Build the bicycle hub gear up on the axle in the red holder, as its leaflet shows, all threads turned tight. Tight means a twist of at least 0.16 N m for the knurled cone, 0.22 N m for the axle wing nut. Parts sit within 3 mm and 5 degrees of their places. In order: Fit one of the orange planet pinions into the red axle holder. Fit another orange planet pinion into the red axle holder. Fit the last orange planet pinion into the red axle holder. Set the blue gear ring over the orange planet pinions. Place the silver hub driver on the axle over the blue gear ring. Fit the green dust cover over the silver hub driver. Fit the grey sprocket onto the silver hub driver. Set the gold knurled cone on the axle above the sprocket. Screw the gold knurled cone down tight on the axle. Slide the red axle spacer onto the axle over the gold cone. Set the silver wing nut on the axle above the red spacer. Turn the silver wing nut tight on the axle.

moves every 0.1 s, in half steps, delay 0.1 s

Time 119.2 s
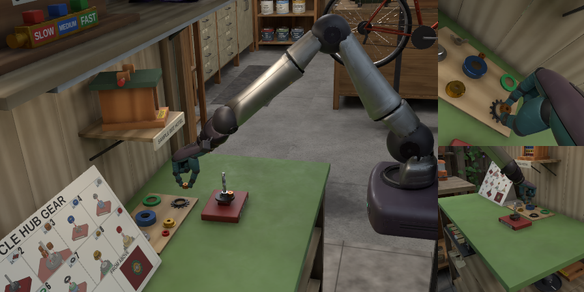C523 R462664570489599503404488526004t515533624i516559626m507545563r490542556l478542551e565561563

R570498550500464515500
R566496550500466504500e526488510
R560494550499468493500e526492532
R557494540499470480500
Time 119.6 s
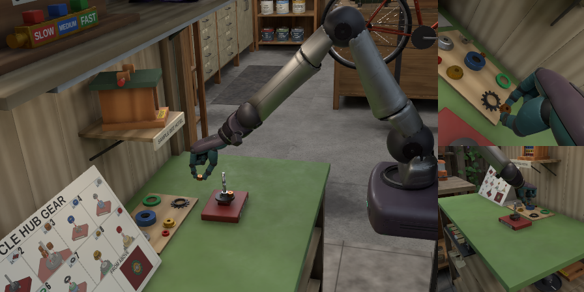C523 R473662577478597502403478506004t516533624i516559626m507545563r490542556l479542551e571556557

R555492531500470472500
R549490513504468469500
R544492498504466469500
R534510479505472478500
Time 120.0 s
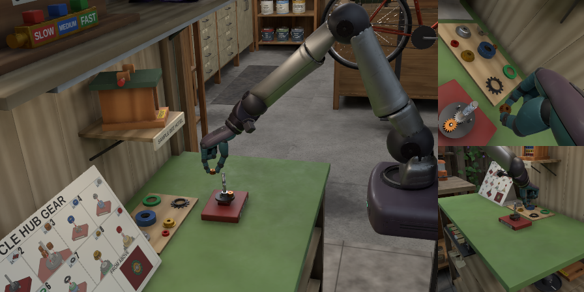C523 R482661583490599499401490488004t516533624i516559626m507545563r490542556l479542551e573556558

R527528466503478486500
R520542461
R515542463
R510530476
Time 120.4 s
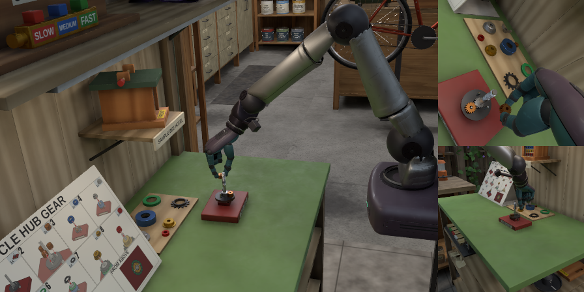C523 R487665578500600500403500474004t516533624i516559626m507545563r490542556l479542551e572556557

hold
hold
hold
R502500501
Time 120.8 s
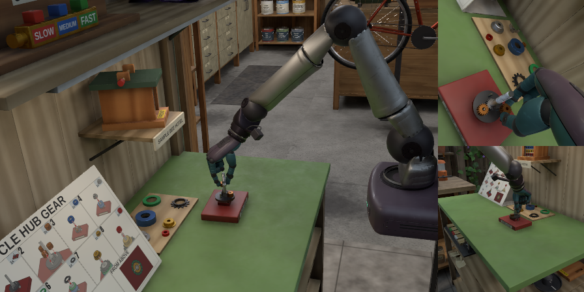C523 R488669575500600500403500474004t516533624i516559626m507545563r490542556l479542551e571556557

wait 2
R501502496
R503506493
R503510493
R502510494
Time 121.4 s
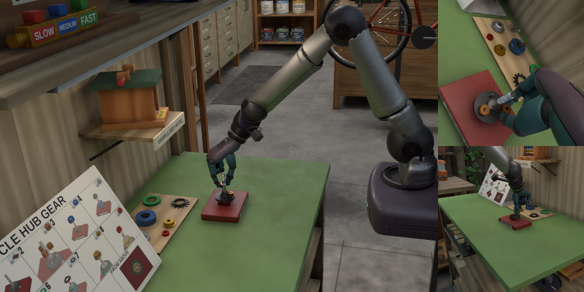C523 R488669574500600500403500474004t516533624i516559626m507545563r490542556l479542551e571557557

R503512499
R503514499
R502516501500498500500
R502516501
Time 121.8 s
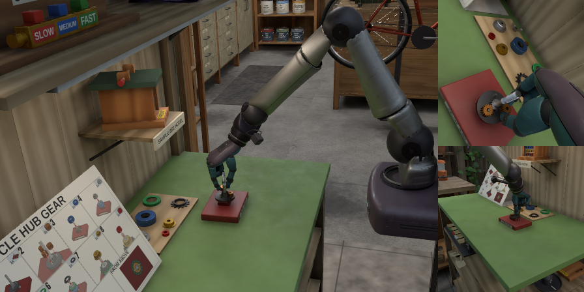C523 R488672574500600500403500474004t516533624i516559626m507545563r490542556l479542551e570557558

R504512501
hold
hold
hold
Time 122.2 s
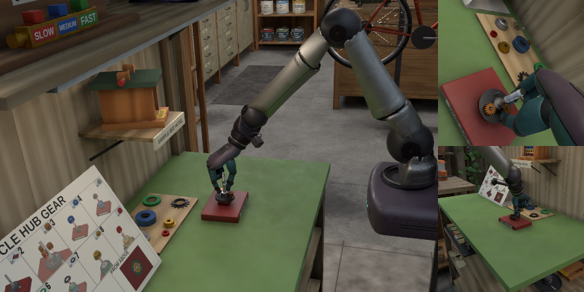C523 R488674574500600500404500473004t516533624i516559626m507545563r490542556l479542551e569558559

Rt501507498i501493498
Rt500502499i500497499
Rt500499500i500501500
Rt500497500i500503500
Rt500495500i500505500
Rt500485500i499517499m500499505r500500503l500500503
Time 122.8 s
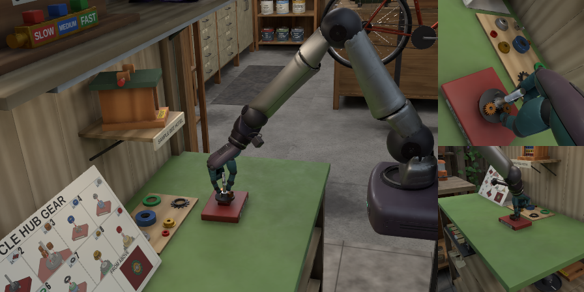C523 R488674574500600500404500473006t516532624i516561626m507545563r490542556l479542551e569558559

Rt500489500i499518498m500499504r500499504l500499503
Ri499516498m500498508r500498507l501498506
R500498500i500504499m500500506r500500504l500499503
Ri500497501m499500506r500500503l500500503
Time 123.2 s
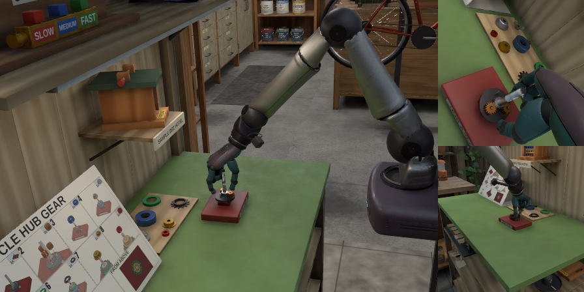C523 R488674574500600500404500473027t515520624i515579624m507544568r490541560l478540555e569558559

Ri500495501r500500502l500500502
Ri500496501m500500502r500500502
R502496501r500500502
R502480505l500500501
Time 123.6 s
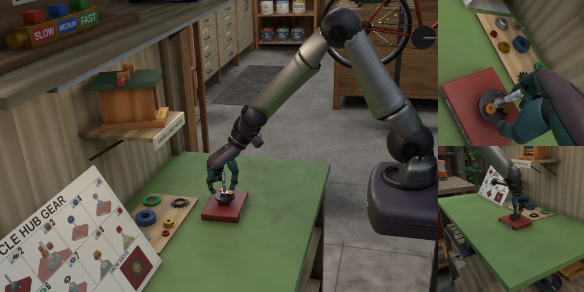C523 R488674574500600500404500473026t515519624i515576625m506543574r490541564l478540558e569558559

R499460513r500499501
R495440528r500499501l500499501
R491426539
R493418534507490503500
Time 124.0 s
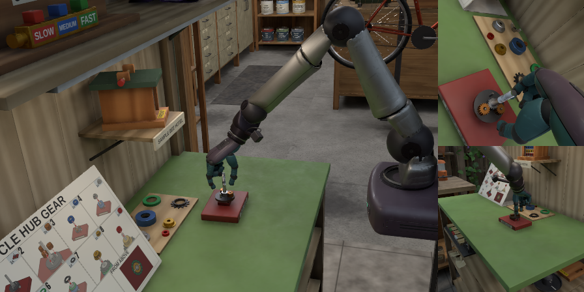C523 R488669576500600500404500473025t515519624i515575626m506544574r490540566l478540559e571557558

R496418520513478505500l501500500
R498430506518466509500
R494446500521462513500
R486464498521460513500
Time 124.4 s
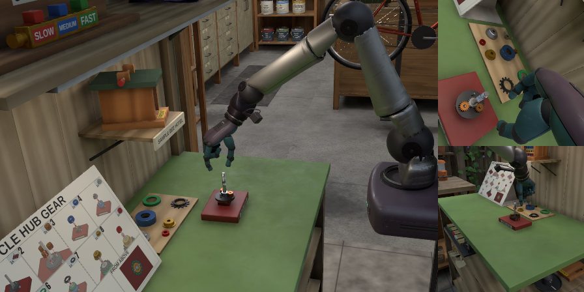C523 R486656580497600506407499464025t515519624i515575626m506544574r490540566l479539560e576554556

R478478500522460515500
R467494502520460515500
R460508503519462516500e472516517
R452522507519462518500
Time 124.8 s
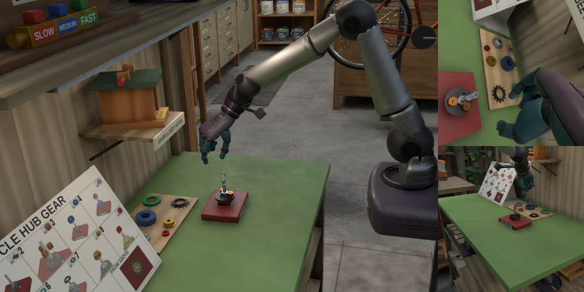C523 R482651580487598516418498443025t515519624i515575626m506544574r490540566l479539560e577554557

R451532510518462520500
R450540517518462520500
R454544523515462521500
R461548527513460522500
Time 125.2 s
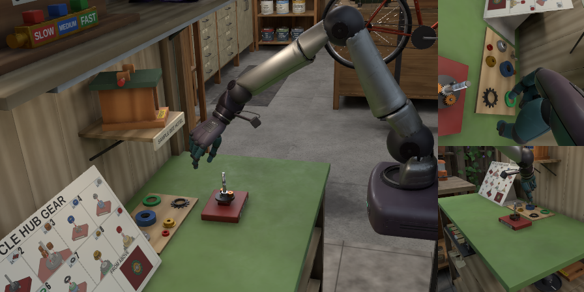C523 R474655582475594522431498428025t515519624i515575626m506544574r490540566l479539560e570558562

R465548533510460523500
R467550534510460523500
R466550531509462525500
R456550519509462525500
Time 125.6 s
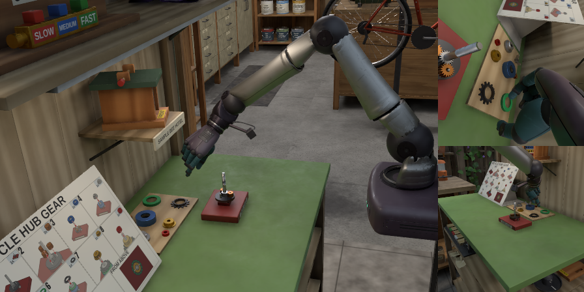C523 R466664587456588520452496413025t515519624i515575626m506544574r490540566l479539560e564566573

R444546505508464527500
R425538478509470525500e447568530
R409530453508476523500e441566507
R400520427508484518500
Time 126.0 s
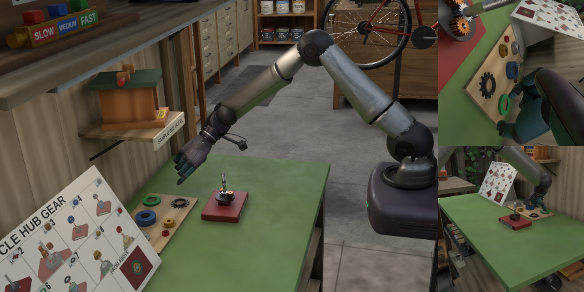C523 R458671589442580515470495405025t515519624i515575626m506544574r490540566l479539560e557576582

R398512416507490516500
R400506410506496513500
R404504407506498511500
R411504410507500509500
